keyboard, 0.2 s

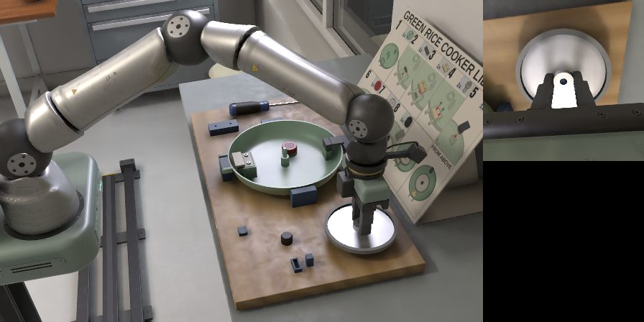R 167 719 753, 0 100 0, 17 0 -98, 27. Camera 778, -4 60 80, 100 7 0

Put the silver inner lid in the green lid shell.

> a4 r20 w7 x10
